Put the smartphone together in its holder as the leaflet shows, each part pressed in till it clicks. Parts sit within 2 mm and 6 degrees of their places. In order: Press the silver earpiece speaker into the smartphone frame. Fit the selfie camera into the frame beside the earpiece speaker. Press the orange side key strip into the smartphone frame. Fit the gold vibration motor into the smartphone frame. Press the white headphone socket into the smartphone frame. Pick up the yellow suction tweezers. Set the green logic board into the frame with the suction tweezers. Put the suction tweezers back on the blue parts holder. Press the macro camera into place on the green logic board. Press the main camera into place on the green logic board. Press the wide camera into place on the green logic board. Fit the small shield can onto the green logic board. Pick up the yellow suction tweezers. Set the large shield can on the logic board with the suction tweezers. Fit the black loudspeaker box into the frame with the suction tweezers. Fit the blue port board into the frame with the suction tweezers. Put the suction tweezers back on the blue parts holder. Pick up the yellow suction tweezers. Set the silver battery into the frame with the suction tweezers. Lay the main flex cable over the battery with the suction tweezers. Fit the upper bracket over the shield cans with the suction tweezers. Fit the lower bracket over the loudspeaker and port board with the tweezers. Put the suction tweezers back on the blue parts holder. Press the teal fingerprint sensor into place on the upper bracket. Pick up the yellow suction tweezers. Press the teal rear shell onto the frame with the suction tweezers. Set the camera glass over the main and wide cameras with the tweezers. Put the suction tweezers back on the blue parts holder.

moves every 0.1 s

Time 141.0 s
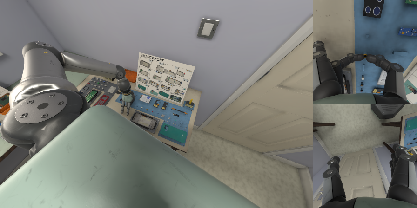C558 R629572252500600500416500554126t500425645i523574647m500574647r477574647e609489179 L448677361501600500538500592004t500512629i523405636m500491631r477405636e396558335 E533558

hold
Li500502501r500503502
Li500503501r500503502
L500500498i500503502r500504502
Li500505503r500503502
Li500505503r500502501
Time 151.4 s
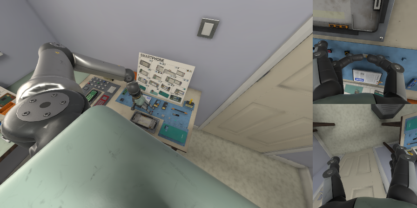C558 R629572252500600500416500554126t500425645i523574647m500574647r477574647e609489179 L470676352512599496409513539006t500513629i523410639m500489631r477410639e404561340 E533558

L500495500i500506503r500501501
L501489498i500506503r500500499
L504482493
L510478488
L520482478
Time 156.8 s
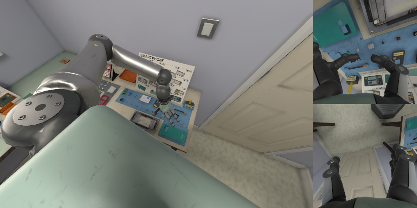C558 R629572252500600500416500554126t500425645i523574647m500574647r477574647e609489179 L514660333508600495438509578026t500523629i523398629m500479631r477399630e442560355 E533558

L539489521503535502500
L538489521502535502500
L539488522502535501500
L538489521502535501500e545485496
L539489521502535501500e547484493
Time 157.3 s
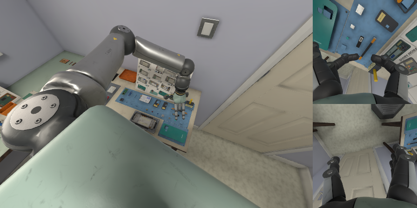C558 R629571252500600500416500554126t500425645i523574647m500574647r477574647e608489179 L535654345502600495499505600026t500523629i523398629m500479631r477399630e465553355 E533558

L542490523502533501500e549488489
L544492524501528501500e552491485
L543497522500520500500
L540500520501513500500
L528503515501506500500
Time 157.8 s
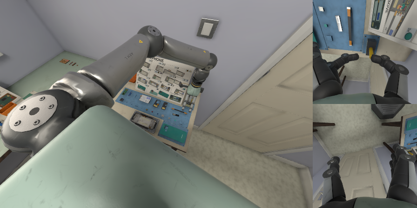C558 R629572252500600500416500554126t500425645i523574647m500574647r477574647e608489179 L558653357498600495538505592026t500523629i523398629m500479631r477399630e491550346 E533558

L518501510
L507500505
L501500501
hold
hold
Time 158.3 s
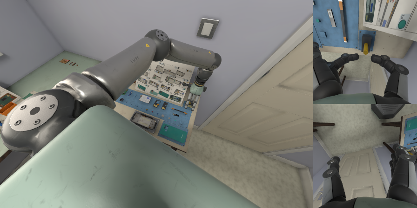C558 R629572252500600500416500554126t500425645i523574647m500574647r477574647e608489179 L561654359499600496538504592026t500523629i523398629m500479631r477399630e497551343 E533558

L500506499
L501514498
L500519498
L499520500
L498518499
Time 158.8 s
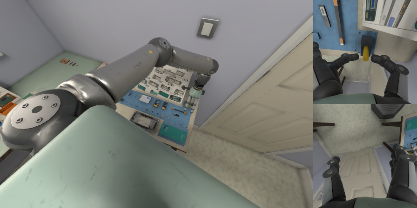C558 R629572252500600500416500554126t500425645i523574647m500574647r477574647e608489179 L562662359499600495538505592026t500523629i523398629m500479631r477399630e499557341 E533558

L499512499
L499506499
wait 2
Lt500497500m500502500
Lt500494500m500506500
hold
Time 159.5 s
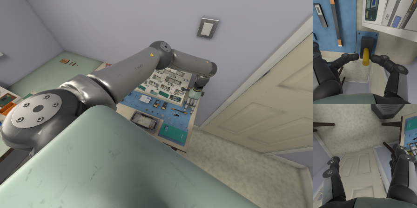C558 R629572252500600500416500554126t500425645i523574647m500574647r477574647e608489179 L562665358499600496538504592023t500521629i523398629m500481631r477399630e500559340 E533558

Lm500506500
Lt500497500m500506500
Lm500506500
Lt500497500m500506500
Lt500501499m500501499
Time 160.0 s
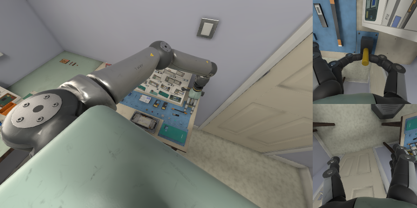C558 R629572252500600500416500554126t500425645i523574647m500574647r477574647e608489179 L562665358499600496538504592011t500517629i523398629m500488632r477399630e500559340 E533558

Lt500493495i500502502m500512491r500501500
Lt500485490i500505504m500523482r500503503
Lt500480486i500506505m500529475r500506505
Li500506505m500528477r500506505
Lt500480486i500506505m500530476r500507505
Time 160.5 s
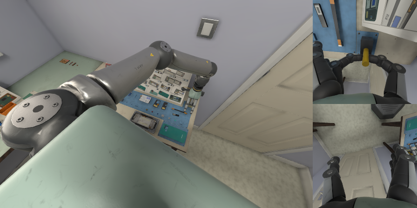C558 R629572252500600500416500554126t500425645i523574647m500574647r477574647e608489179 L562665358499600496538504592008t500515628i523403633m500490629r477404635e500559340 E533558

Lt500480487i500507505r500506504
Li500507505r500504503
Lt500480486i500507504r500505503
Li500507504m500530474r500505503
L498499500i500507504r500503502
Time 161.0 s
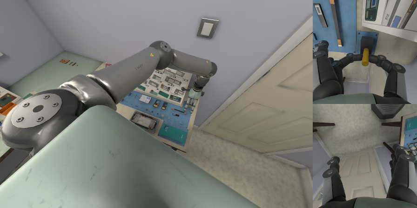C558 R629572252500600500416500554126t500425645i523574647m500574647r477574647e608489179 L562665358499600496538504592008t500515628i523413640m500490630r477413641e500559340 E533558

Li500507504r500503501
Li500507504r500503501
L498499499i500506503r500502501
Lr500504502
hold
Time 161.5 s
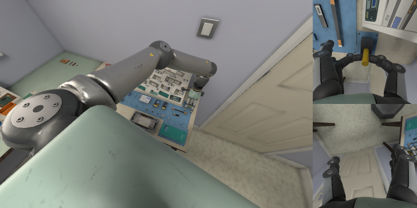C558 R629572252500600500416500554126t500425645i523574647m500574647r477574647e608489179 L562665358499600496538504592008t500515628i523421645m500490630r477416642e500559340 E533558

L498496500
L498491500
L499487500r500502501
L499484499
L498482499
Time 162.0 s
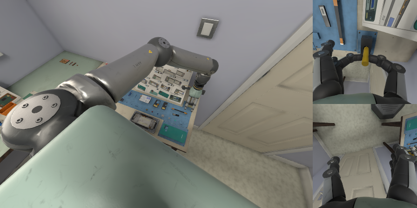C558 R629572252500600500416500554126t500425645i523574647m500574647r477574647e608489179 L562660358499600496538504592008t500515628i523422645m500490630r477420644e499556341 E533558

L498481499
L492482497
L481486495
L467491492
L454496489
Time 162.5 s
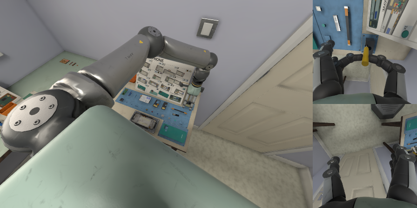C558 R629572252500600500416500554126t500425645i523574647m500574647r477574647e608489179 L554652356499600496538504592008t500515628i523422645m500490630r477421645e489550347 E533558

Re501500503 L446499487e452493519
L444501485
L444501484
L445500485
L444500486
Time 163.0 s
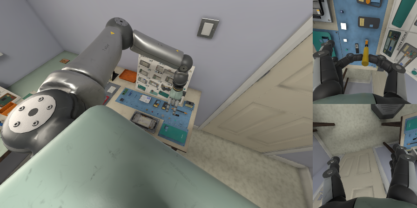C558 R629572252500600500416500554126t500425645i523574647m500574647r477574647e609489179 L525653348500600496538503592008t500515628i523422645m500490630r477421645e461548355 E533558

L445501486
L444501486
L443501485e449498496
L444501485e449498493
L445501485e450501488
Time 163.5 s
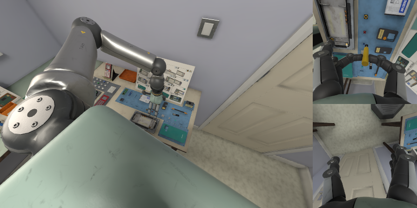C558 R629572252500600500416500554126t500425645i523574647m500574647r477574647e609490179 L496654340500600496538503592008t500515628i523422645m500490630r477421645e433548354 E533558

L444501486e447502484
L445501486e447503480
L446501486
L448503486
L458504488
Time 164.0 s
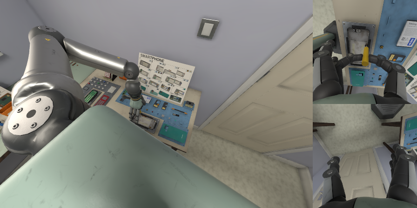C558 R629572252500600500416500554126t500425645i523574647m500574647r477574647e609489179 L467655333500600496538504592008t500515628i523422645m500490630r477421645e403550341 E533558

L469505491
L482503495
L493501498
L499500499
hold
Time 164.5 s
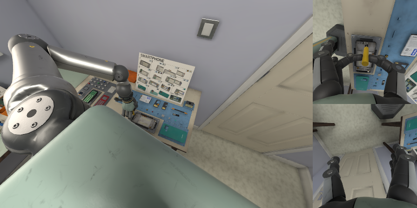C558 R630572252500600500416500554126t500425645i523574647m500574647r477574647e609489180 L459656331500600496538504592008t500515628i523422645m500490630r477421645e394551334 E533558

hold
hold
hold
L500499499
hold
hold
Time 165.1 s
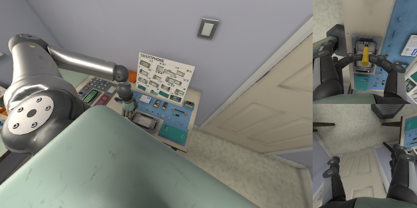C558 R629572252500600500416500554126t500425645i523574647m500574647r477574647e609489180 L459656330500600496538504592008t500515628i523422645m500490630r477421645e394551334 E533558

L501505499499500501500
L501511498498500501500
L501511498499500501500
L500509499e505506503
L498509499e501507500
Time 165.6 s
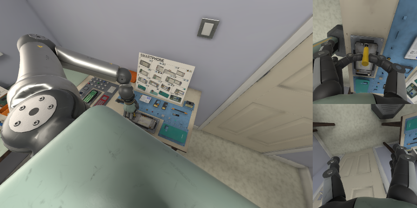C558 R629572252500600500416500554126t500425645i523574647m500574647r477574647e609489179 L459661330498600494538506592008t500515628i523422645m500490630r477421645e397552337 E533558

L498509500e500508499
L498506500e500504500
hold
hold
hold
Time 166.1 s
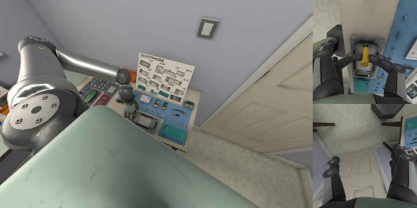C558 R629572252500600500416500554126t500425645i523574647m500574647r477574647e609489180 L459662331498600495538506592008t500515628i523422645m500489630r477421645e397554337 E533558

hold
L498503499
L498497499
L498490499
L498488496
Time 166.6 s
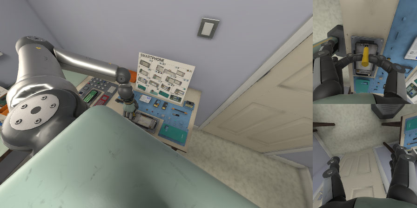C558 R629571252500600500416500554126t500425645i523574647m500574647r477574647e609489179 L459659330498600494538506592007t500515628i523422645m500490630r477421645e396554335 E533558

L498491492
L497497490
L498501491
L498504495
L499506498
